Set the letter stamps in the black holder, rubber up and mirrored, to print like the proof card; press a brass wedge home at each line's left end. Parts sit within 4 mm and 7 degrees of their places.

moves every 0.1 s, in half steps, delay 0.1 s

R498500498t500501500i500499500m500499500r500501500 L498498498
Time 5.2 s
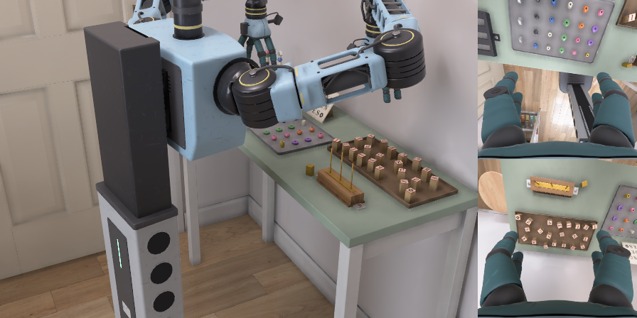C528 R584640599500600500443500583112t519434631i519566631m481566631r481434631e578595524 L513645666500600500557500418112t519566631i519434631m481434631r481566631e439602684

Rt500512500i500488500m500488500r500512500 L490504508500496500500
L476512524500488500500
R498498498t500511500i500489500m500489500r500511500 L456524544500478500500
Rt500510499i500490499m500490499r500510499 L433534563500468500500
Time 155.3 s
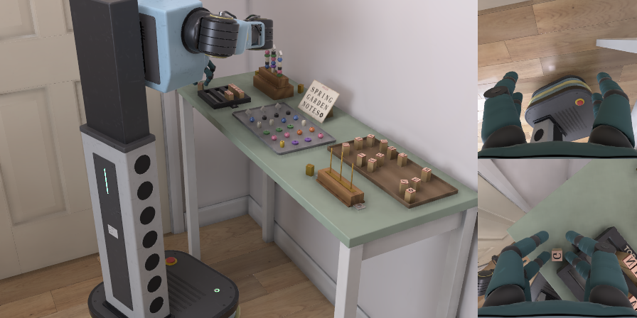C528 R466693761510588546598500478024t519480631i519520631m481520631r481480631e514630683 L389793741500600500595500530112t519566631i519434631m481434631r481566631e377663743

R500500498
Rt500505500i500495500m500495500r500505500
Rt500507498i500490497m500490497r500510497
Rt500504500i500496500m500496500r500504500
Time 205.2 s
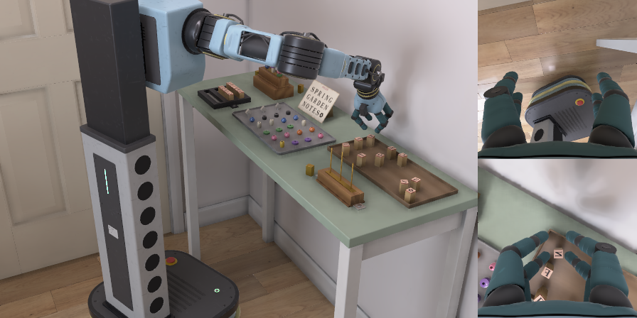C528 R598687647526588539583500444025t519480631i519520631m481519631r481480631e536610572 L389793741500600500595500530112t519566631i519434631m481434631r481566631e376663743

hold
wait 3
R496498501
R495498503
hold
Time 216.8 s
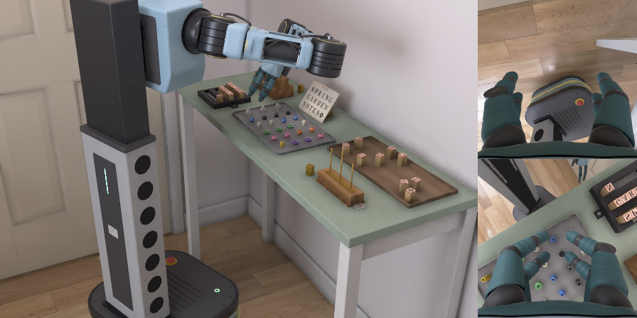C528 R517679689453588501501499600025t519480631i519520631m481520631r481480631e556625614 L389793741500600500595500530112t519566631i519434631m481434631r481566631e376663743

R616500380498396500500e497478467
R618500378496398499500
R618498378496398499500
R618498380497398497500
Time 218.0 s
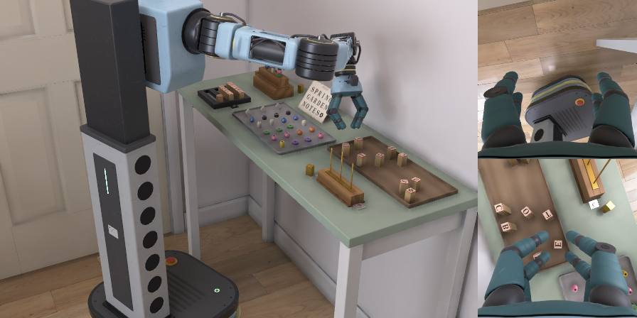C528 R579679629509589455402499478025t519480631i519520631m481520631r481480631e546616585 L389793741500600500595500530112t519566631i519434631m481434631r481566631e376663743

R605516402499410496500
R582530422499428496500
R554540448498452498500
R528538473498474498500
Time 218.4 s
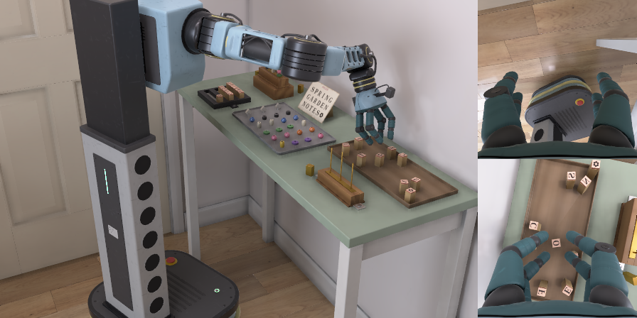C528 R597683613530589465424500435025t519480631i519520631m481520631r481480631e538613574 L389793741500600500595500530112t519566631i519434631m481434631r481566631e376663743

R511524488
hold
hold
hold
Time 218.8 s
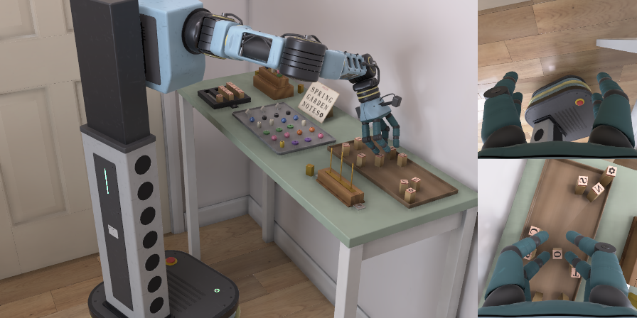C528 R599687611533588467429500429025t519480631i519520631m481520631r481480631e537612573 L389793741500600500595500530112t519566631i519434631m481434631r481566631e376663743

hold
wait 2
R498498502
hold
hold
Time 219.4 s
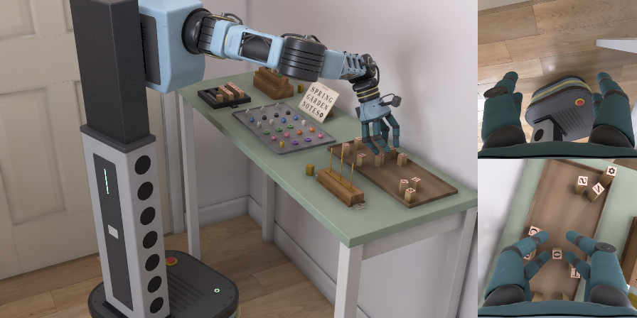C528 R599687611533588467429500429025t519480631i519520631m481520631r481480631e536612573 L389793741500600500595500530112t519566631i519434631m481434631r481566631e376663743

hold
R496506501
R496512501
R496520501
R498524500
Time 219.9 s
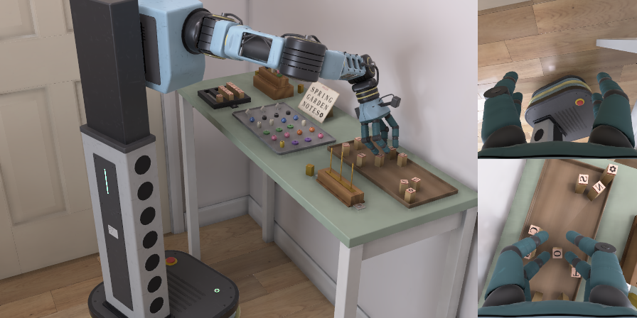C528 R599688612533588467429500429025t519480631i519520631m481520631r481480631e537612574 L389793741500600500595500530112t519566631i519434631m481434631r481566631e376663743

R498524500
R498518500
R498510500
hold
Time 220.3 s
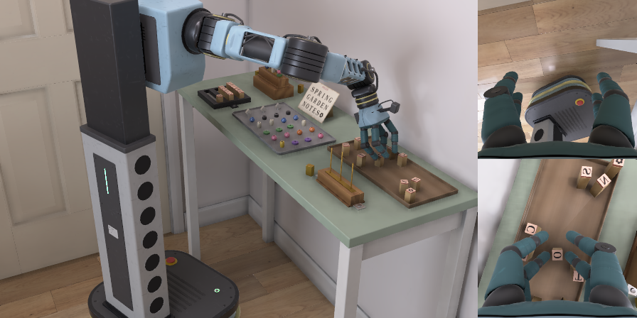C528 R599692612533588467429500429025t519480631i519520631m481520631r481480631e538613575 L389793741500600500595500530112t519566631i519434631m481434631r481566631e376663743

hold
Rt500505500i500495500m500496500r500504500
hold
Rm500496500r500504500
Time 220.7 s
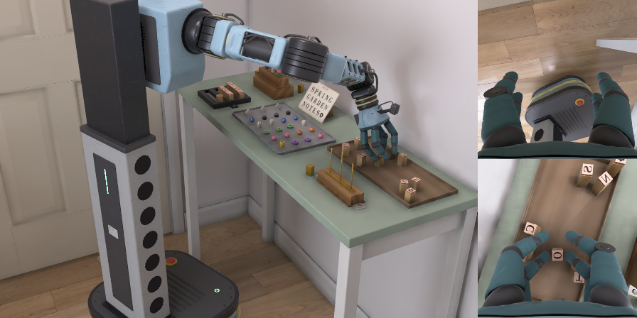C528 R599693612533588467429500429020t519482631i519518631m481518631r481482631e538613575 L389793741500600500595500530112t519566631i519434631m481434631r481566631e376663743

Rt500506498i500491497m500491498r500509498
Rt500511495i500482492m500483493r500517493
R498490500t500499500i500501500m500499500r500501500
R498482500t500496502
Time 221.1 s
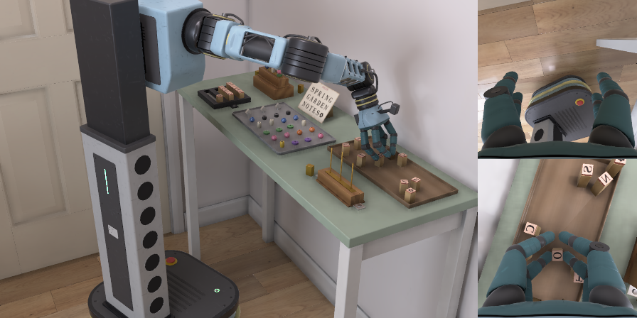C528 R599692612533588467429500429000t519491628i519506628m481515630r481485630e538613575 L389793741500600500595500530112t519566631i519434631m481434631r481566631e376663743

R498466500i500509504m500500501r500500501
R498456500
R498452500e488498487
R498456498r500502500e490502488
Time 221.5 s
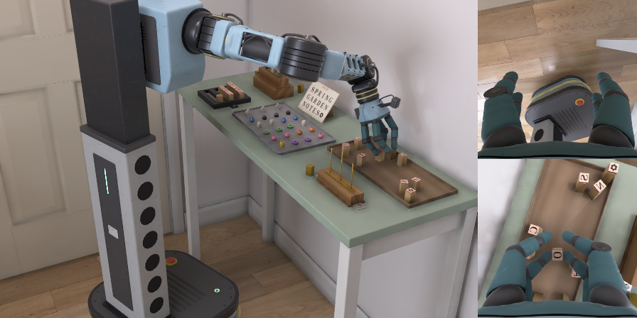C528 R599687612533588467429500429013t519485631i519515631m481516632r481484632e537612574 L389793741500600500595500530112t519566631i519434631m481434631r481566631e376663743

R498470498
R498484500500500500500m500498499
R498496500r500502499
hold
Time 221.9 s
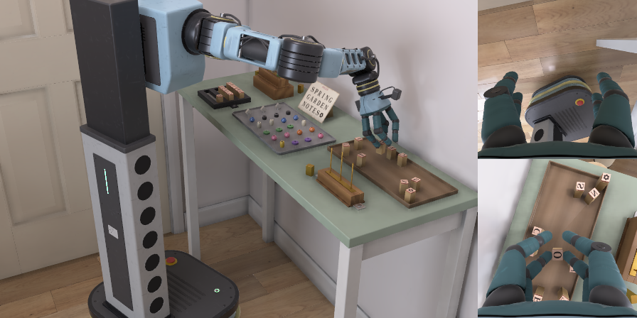C528 R599682612533588467429500429014t519485631i519515631m481516632r481484632e535612572 L389793741500600500595500530112t519566631i519434631m481434631r481566631e376663744

Rm500497499r500503499
Rr500503499
R496494501
R490478506500506500500
R480460516500516500500
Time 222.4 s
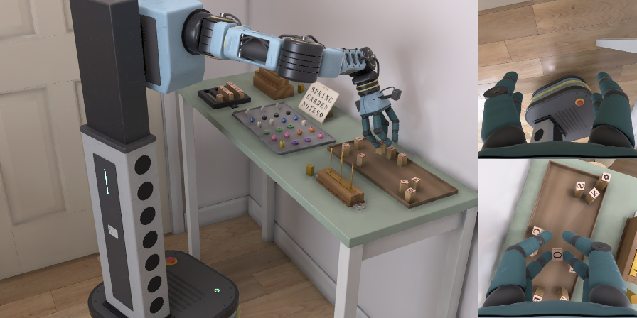C528 R599682612533588467429500429014t519485631i519515631m481516631r481484632e535612572 L389793741500600500595500530112t519566631i519434631m481434631r481566631e376663744

R452454541500538500500
R424458566500560500500
R399472591500580500500m500496499r500503499
R385484604500592500500r500504498
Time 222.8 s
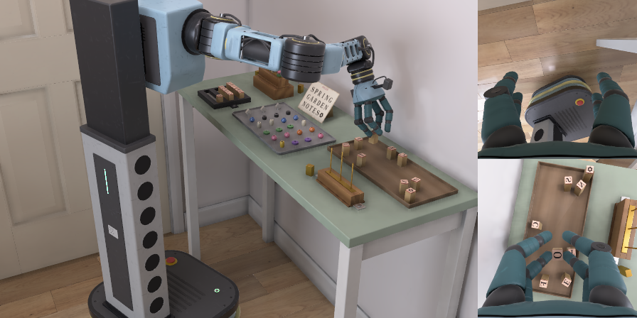C528 R592676617527588462418501443014t519485631i519515631m481516631r481484632e538613575 L389793741500600500595500530112t519566631i519434631m481434631r481566631e376663744

R377494613498598502500m500496498e566518590
R375498614498600502500e559516597
R373498616498602502500e549514595
R373498616500602502500e539514586
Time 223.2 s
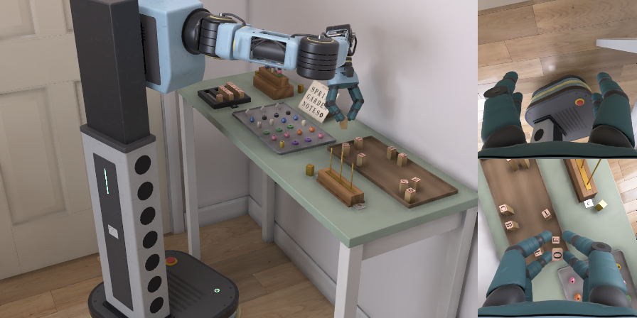C528 R572674636503588454400501495014t519485631i519515631m481515631r481485631e548616589 L389793741500600500595500530112t519566631i519434631m481434631r481566631e377663743

R372500618500602502500
R374500618499602504500
R374500620501602504500m500496499
R374498620501602504500
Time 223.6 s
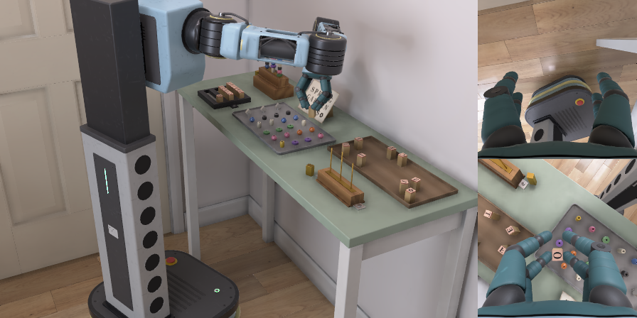C528 R550674656477588459414502552014t519485631i519515631m481515631r481485631e554619603 L389793741500600500595500530112t519566631i519434631m481434631r481566631e377663743

R375498622502604502500r500504499
R375498622502604502500e506514546
R377498623503604503500e504510546
R379498623503602503500e504508550
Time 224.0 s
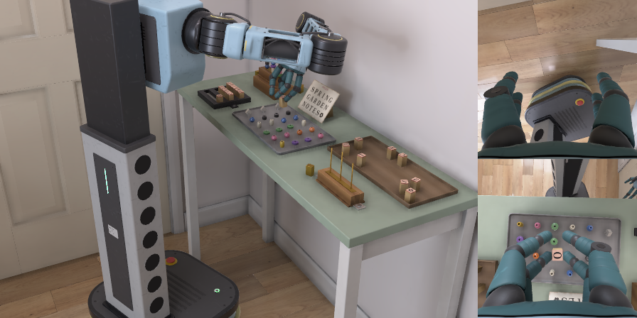C528 R529674677458588479458502591014t519485631i519515631m481515631r481485631e556622613 L389793741500600500595500530112t519566631i519434631m481434631r481566631e376663743

R382498622503602503500
R382498622503602503500
R384498622505604503500m500495499
R384498622505602503500r500505499
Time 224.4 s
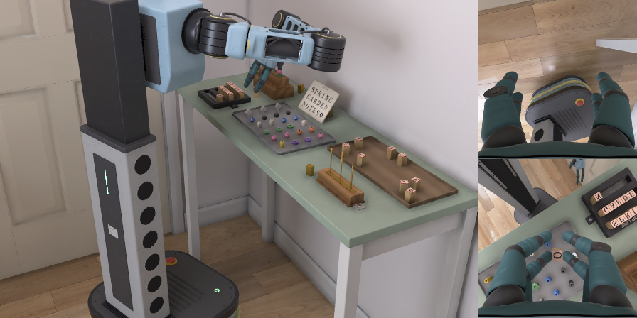C528 R508674699454589506516502599014t519485631i519515631m481515631r481485631e556624623 L389793741500600500595500530112t519566631i519434631m481434631r481566631e376663743

R384502620505602503500
R387508617505600503500e466506628
R400528603505588503500e455518621
R419546583506572501500e449530604
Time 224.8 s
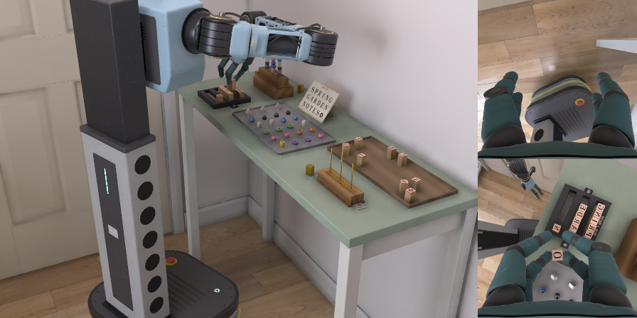C528 R489675721466589531569502572014t519485631i519515631m481515631r481485631e553626642 L389793741500600500595500530112t519566631i519434631m481434631r481566631e376663743

R448558550506546501500e460538563
R475556523
R493540505504510501500
hold
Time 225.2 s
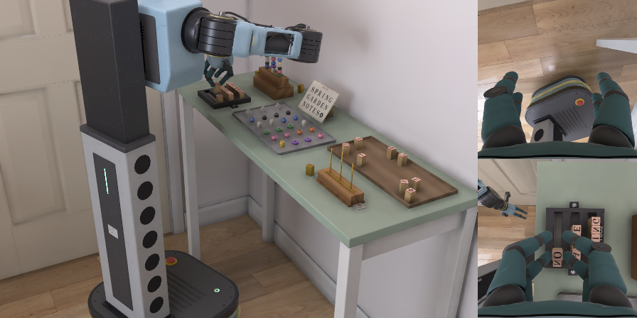C528 R479684732477588542589501547014t519485631i519515631m481515631r481485631e546631655 L389793741500600500595500530112t519566631i519434631m481434631r481566631e377663743

R498506498
hold
hold
Rr500505498
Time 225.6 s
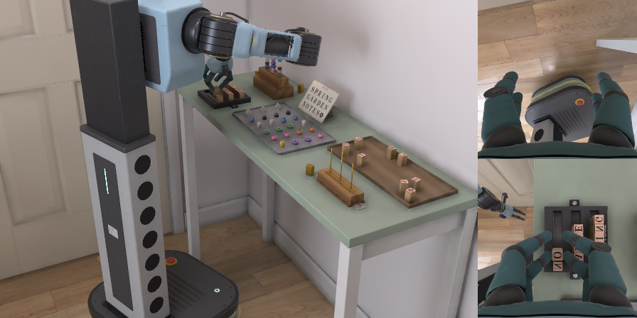C528 R479686732478588543589501545014t519485631i519515631m481515631r481485631e545632655 L389793741500600500595500530112t519566631i519434631m481434631r481566631e377663743

hold
R501500496
hold
R501500496
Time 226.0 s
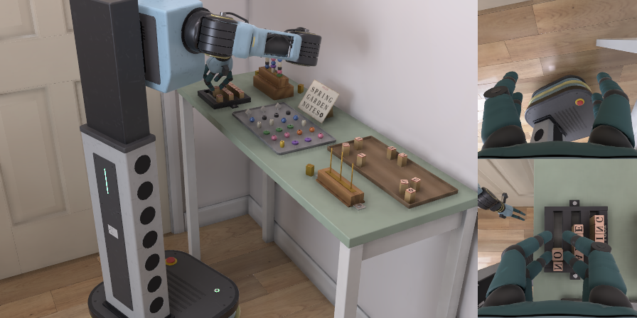C528 R479686732478588543589501545014t519485631i519515631m481515631r481485631e545632655 L389793741500600500595500530112t519566631i519434631m481434631r481566631e377663743

R501498496
Rm500494498
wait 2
R501506494502502498500
R504510491
R504516491502504498500
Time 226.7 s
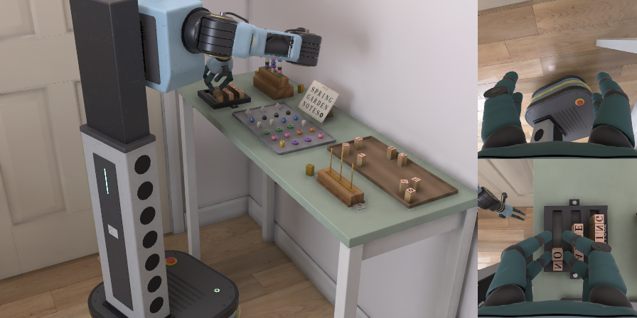C528 R479687732478587543589500545014t519485631i519515631m481515631r481485631e546632655 L389793741500600500595500530112t519566631i519434631m481434631r481566631e377663743

R504516493
R501516494
R501512494r500506498
R501508494
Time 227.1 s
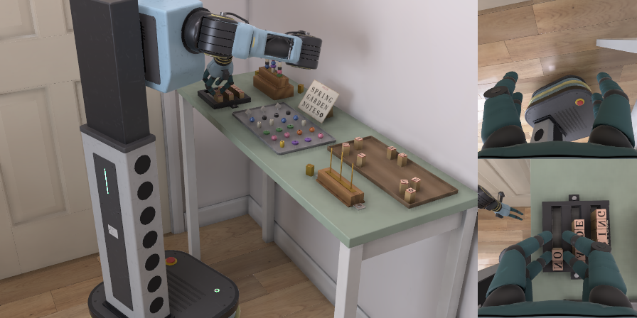C528 R480690731479587544590500543014t519485631i519515631m481515631r481485631e546634654 L389793741500600500595500530112t519566631i519434631m481434631r481566631e377663743

R502506492
R501506494
R501506496
R500506498
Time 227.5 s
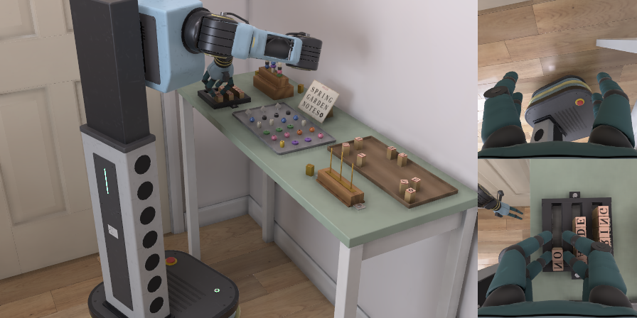C528 R480691730479587544590500543014t519485631i519515631m481515631r481485631e546635653 L389793741500600500595500530112t519566631i519434631m481434631r481566631e377663743

hold
hold
Rm500494497
hold
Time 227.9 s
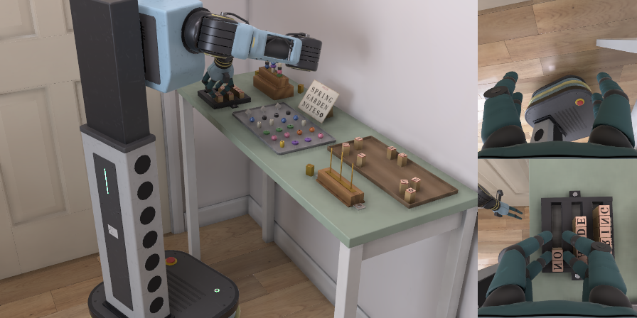C528 R480692731479587544590500543014t519485631i519515631m481515631r481485631e546635653 L389793741500600500595500530112t519566631i519434631m481434631r481566631e377663743

hold
Rm500494498
Rt500498500i500502500m500496498r500504498
hold
Rt500495500i500505500m500500499r500500499
Rm500501499r500499499
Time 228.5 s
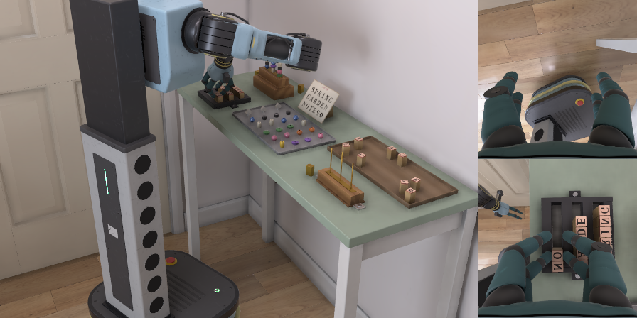C528 R480692731479587544590500543016t519484631i519516631m481515630r481485631e546635653 L389793741500600500595500530112t519566631i519434631m481434631r481566631e377663743

Rm500501499r500499499
Rm500501500r500498500
Rm500502501r500498500
Rm500503501r500497501
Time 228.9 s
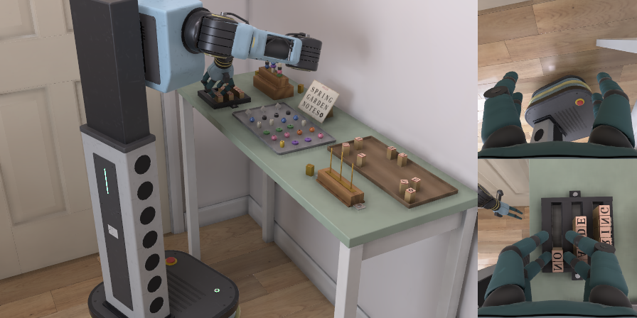C528 R480692731479587544590500543024t519480631i519520631m481517630r481483630e546635653 L389793741500600500595500530112t519566631i519434631m481434631r481566631e377663743

R501494496
R501476496
R506452491500496500500
R525436469500486500500e530458467
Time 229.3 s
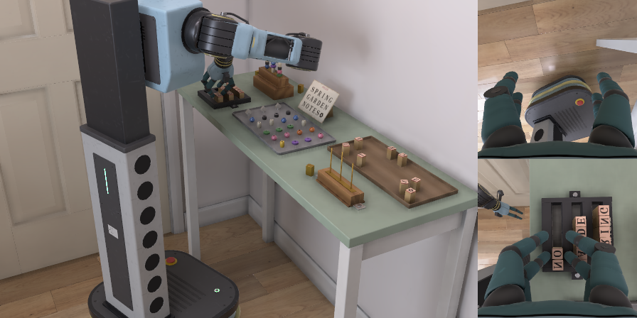C528 R480691730479587544590500543024t519480631i519520631m481519631r481481631e546635653 L389793741500600500595500530112t519566631i519434631m481434631r481566631e377663743

R552434440500472500500e547448426
R579450407500458500500e555450379
R596470386500450500500e547458349
R605486373498444500500
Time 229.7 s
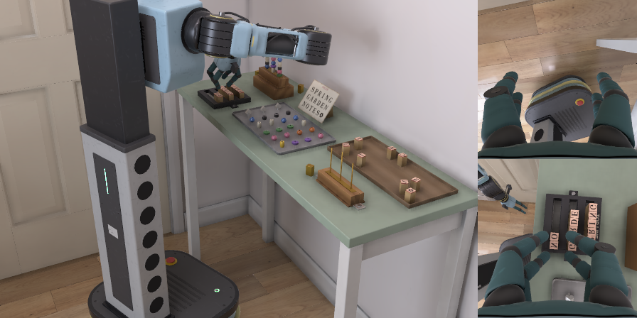C528 R487680722474587541584499555024t519480631i519520631m481520631r481480631e553627642 L389793741500600500595500530112t519566631i519434631m481434631r481566631e376663743

R608496370498442500500
R610498370498442500500
R610500370498440502500
R610500368498440500500
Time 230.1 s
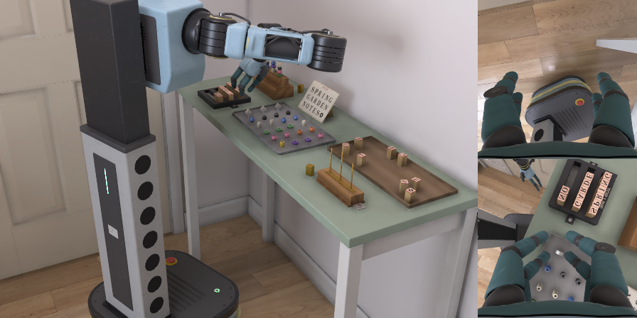C528 R505679701462587531561499579024t519480631i519520631m481520631r481480631e556622614 L389793741500600500595500530112t519566631i519434631m481434631r481566631e376663743

R610500368496440499500
R610500368496440499500
R610500368496440499500
R613502367498442500500
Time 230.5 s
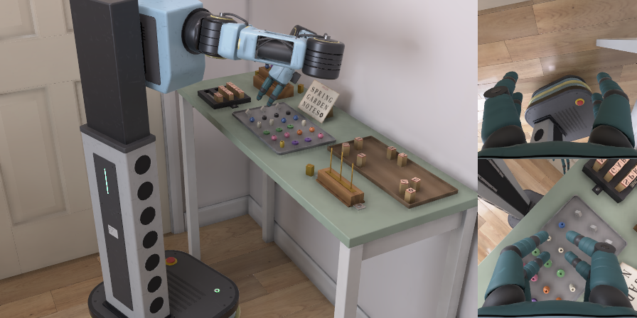C528 R524679678455588516531499595024t519480631i519520631m481520631r481480631e551619594 L389793741500600500595500530112t519566631i519434631m481434631r481566631e376663743

R613500367498442500500
R613500367496442499500
R613500367496440499500
R613500367497440497500
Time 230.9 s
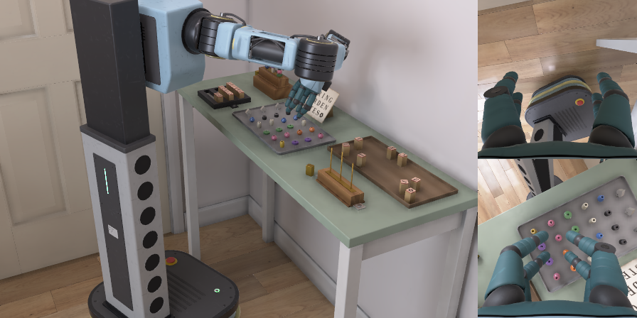C528 R543679656452588500498498600024t519480631i519520631m481520631r481480631e545616584 L389793741500600500595500530112t519566631i519434631m481434631r481566631e376663743

R615500367497440497500
R613500367497440497500
R612504369497442497500
R602514379497446497500
